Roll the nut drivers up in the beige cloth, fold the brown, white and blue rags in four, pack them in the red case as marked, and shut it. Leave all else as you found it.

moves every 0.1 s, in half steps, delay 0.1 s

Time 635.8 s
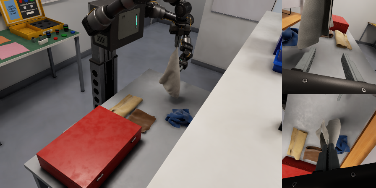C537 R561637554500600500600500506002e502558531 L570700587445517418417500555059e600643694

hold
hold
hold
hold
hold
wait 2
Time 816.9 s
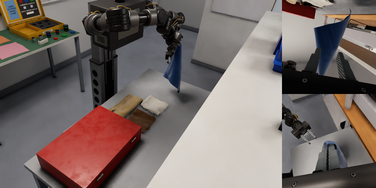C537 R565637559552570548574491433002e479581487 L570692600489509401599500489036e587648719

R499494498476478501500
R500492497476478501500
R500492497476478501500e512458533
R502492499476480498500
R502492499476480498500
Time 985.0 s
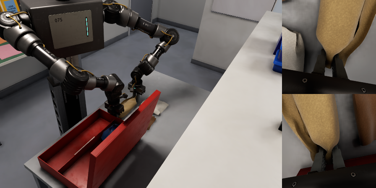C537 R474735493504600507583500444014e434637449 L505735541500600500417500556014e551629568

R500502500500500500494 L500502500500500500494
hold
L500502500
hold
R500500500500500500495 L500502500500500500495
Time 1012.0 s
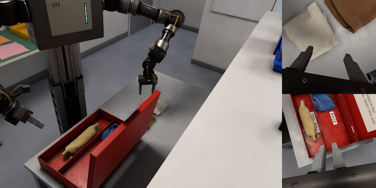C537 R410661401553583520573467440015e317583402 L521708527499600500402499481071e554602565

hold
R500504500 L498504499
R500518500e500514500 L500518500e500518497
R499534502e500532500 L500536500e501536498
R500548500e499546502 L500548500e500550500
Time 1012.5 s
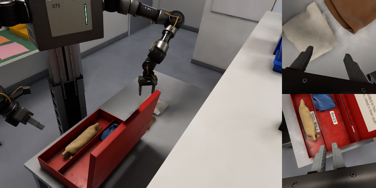C537 R410664401553583520573468440015e317584402 L521711526499600500402499481071e554604565

R500552500e500550500 L500550500e500550500
R500548500e500548500 L500546500e500546500
R500536500e499540502 L500536500e500538500
R500516500 L500518500
hold
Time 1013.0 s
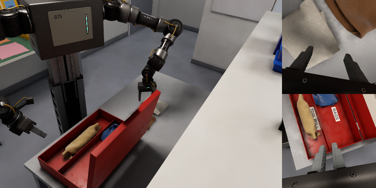C537 R410675401553583520573468440015e317595402 L521722526499600500402499481071e554615565

hold
hold
hold
L499512502500500497500
L496526502501500496500
L493538502502500494500
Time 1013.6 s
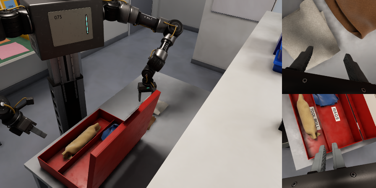C537 R410675401553583520573468440015e317596402 L521723526500600500402500481071e554617564

L494542501500500493500
L496538502500500493500
L496530502499500494500
L497518500
hold
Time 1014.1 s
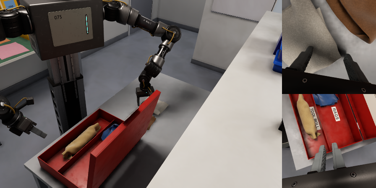C537 R410675401553583520573468440015e317596402 L520731527505600501402505481071e551624561

hold
hold
L499502502
L500504500
L502506501
L502508501
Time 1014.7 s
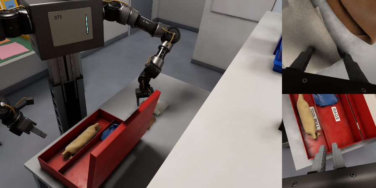C537 R410675401553583520573468440015e317596402 L519734527505600501402505481071e551625561

L499510502
L500510500
L500508500502502501500
L500506500
L500500500500500500500
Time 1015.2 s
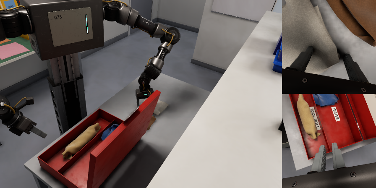C537 R410675401553583520573468440015e317596402 L519735527505600501402505481071e551626560

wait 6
L500502500
hold
L500504500
L500504500501500498494
L504504501
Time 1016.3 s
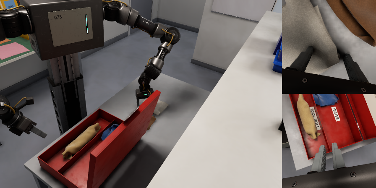C537 R410675401553583520573468440015e317596402 L519735527505600501402505481071e551626560

L506504502500500500488
L510504503
L512502504500500500490
L512502504
L508502503500500500495
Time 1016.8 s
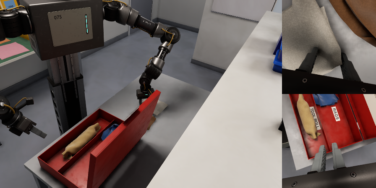C537 R410675401553583520573468440015e317596402 L521735527505600501402505481050e551625561

L509504502
L508504503500500500493
L509502504
L508502503502500501493
L509504502
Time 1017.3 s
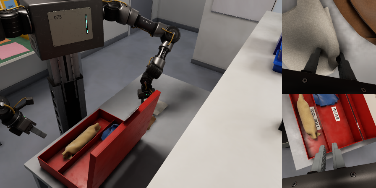C537 R410675401553583520573468440015e317596402 L523735528506600501402506481032e551625562

L507504500
L506502502
hold
hold
L502502501500500500493
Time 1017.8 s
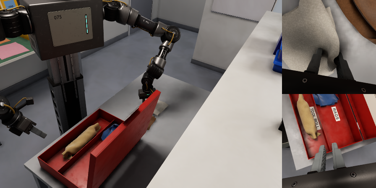C537 R410675401553583520573468440015e317596402 L524735528506600502402506481031e551624562

L504502501
L506502502500500500490
L506502502499500502494
L506502502499500502490
L506502502
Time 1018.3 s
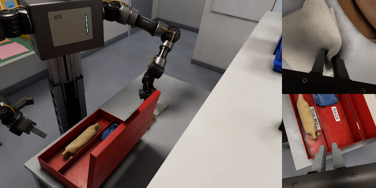C537 R410675401553583520573468440015e317596402 L525735528505600501402506481014e551624563

L506502502500500500495
L509502502
hold
L506502502
L508502503
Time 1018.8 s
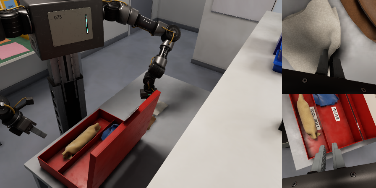C537 R410675401553583520573468440015e317596402 L526735528505600501402506481006e551624564

hold
L504502501
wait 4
L500500500
hold
L500502500500500500495
hold
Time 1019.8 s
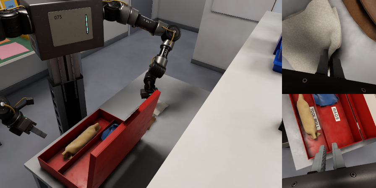C537 R410675401553583520573468440015e317596402 L527735528505600501402506481006e552623565

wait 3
L500500500
hold
L502498501
L502494501
L503488500500500503500
